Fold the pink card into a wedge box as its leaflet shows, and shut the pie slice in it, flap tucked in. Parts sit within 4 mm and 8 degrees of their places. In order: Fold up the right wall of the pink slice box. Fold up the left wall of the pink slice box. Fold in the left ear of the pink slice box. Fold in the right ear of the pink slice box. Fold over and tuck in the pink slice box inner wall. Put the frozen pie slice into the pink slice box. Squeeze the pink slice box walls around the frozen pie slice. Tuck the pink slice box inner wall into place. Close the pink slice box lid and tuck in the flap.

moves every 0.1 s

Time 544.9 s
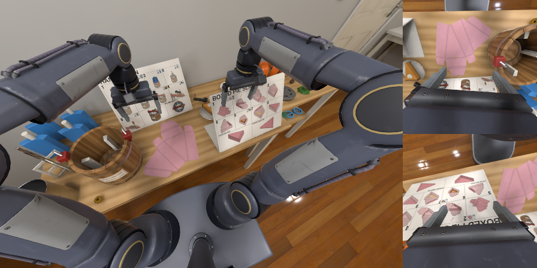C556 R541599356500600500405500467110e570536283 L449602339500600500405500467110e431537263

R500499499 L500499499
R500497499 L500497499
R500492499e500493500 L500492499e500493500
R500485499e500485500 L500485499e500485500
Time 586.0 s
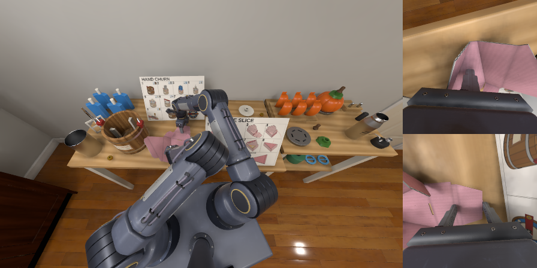C556 R473697393499600499521501598062e515592347 L464696347485585550408470524000e507582289

R498502491
R498501491
R498500492
R498499492499500500500
R498497492500500500500
R498496492502501500500
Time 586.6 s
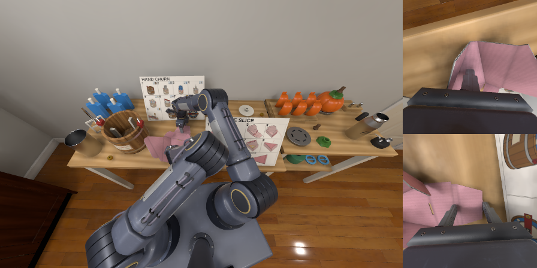C556 R473697393499600500521500598062e515590346 L464696347485585550408470524000e507582289

R498496492503501499500
R498495491505500498500
R497494490506500498500
R497493489506500498500
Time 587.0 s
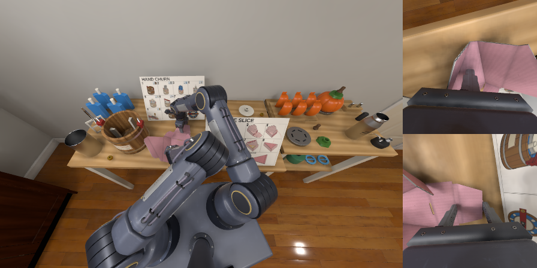C556 R473694393502599510521490597062e512585343 L464696348485585550408470524000e507582289

R497492487505500499500
R497491485502500499500
R496491484e501490495
R498495491494501501500e508502505
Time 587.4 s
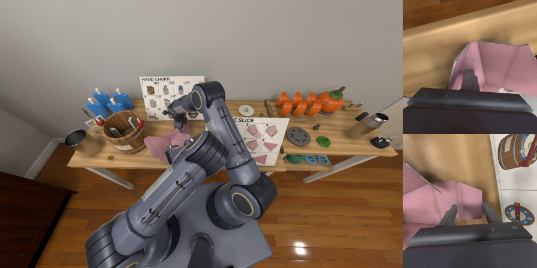C556 R472690390504598517521482596062e510578339 L464696348485585551408470524000e507582290

R501502506486501503500
R505509519482500504500
R504519516481500504500
R501520505485500503500
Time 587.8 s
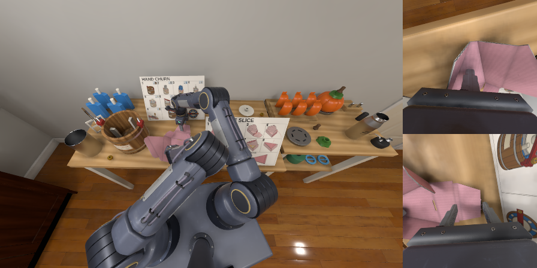C556 R473693394499600495522505598059e516592347 L464696348485585551408470524000e507582289

R499510495492500502500
R498497490
R497489489
R497485489
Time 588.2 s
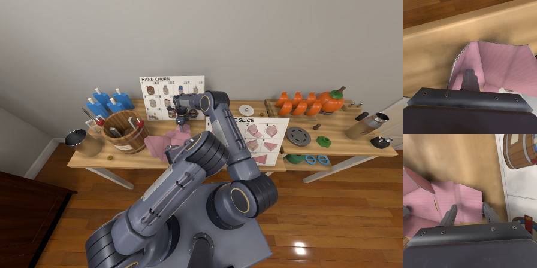C556 R473694393497599489521512597061e517594348 L464696348485585551408470524000e507582289

R497485489501500500500
R498486489502500499500
R498486490502500499500
R498489492
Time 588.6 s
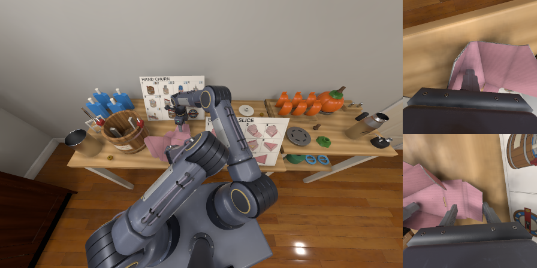C556 R472688389498600491521509597060e517587346 L464696348485585551408470524000e507582290

R499494496501500500500
hold
hold
R500499499500500500460
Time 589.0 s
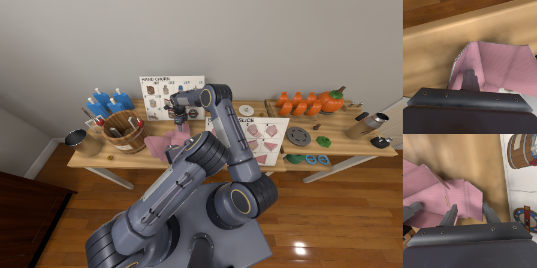C556 R472687388498600492521508597060e517585345 L464696348485585551408470524000e507582289

R500499499500500500460
R500499499500500500460
R499500499500501500460
R499500499500501500467
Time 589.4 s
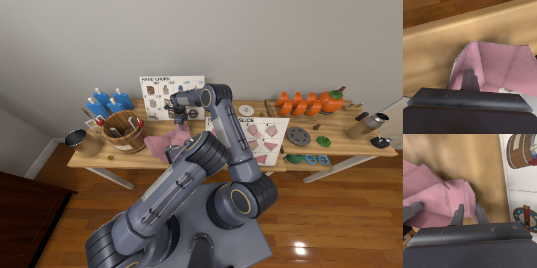C556 R472687388498600492522508597020e517585345 L464696348485585551408470524000e507582289

hold
hold
hold
R499497496
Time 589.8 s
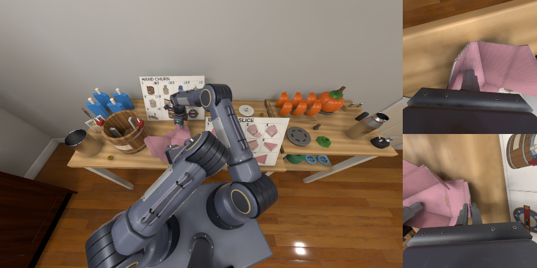C556 R472687388498600492522508597008e517585345 L464696348485585551408470524000e507582289

R499492492501500500500
R498486489
R497482487
R496480484
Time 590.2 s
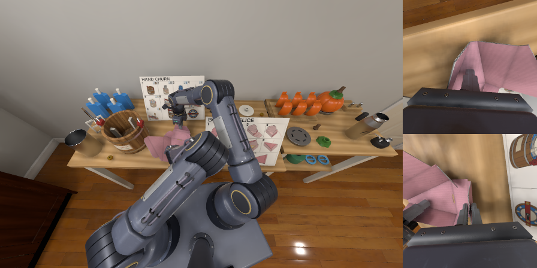C556 R471681384498600493522507597008e518579343 L464696348485585551408470524000e507582290

R496480482
R496481479
R495483477
R494487474
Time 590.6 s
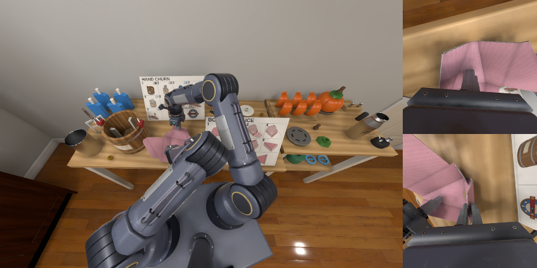C556 R469674375498600493522507597008e518571338 L464696348485585551408470524000e507582290

R494492473e503487492
R495495475e505491496
R496498482500499500500e505496499
R498499492501499500521e503499501
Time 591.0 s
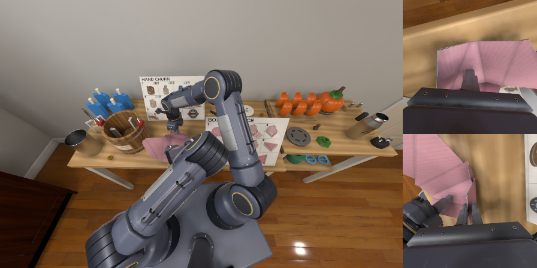C556 R467673367498600494521507597009e520566336 L464696348485585551408470524000e507582290

R500499501501500499500
R502498508501500499536
R503499512501500500500
R503500514501500500540
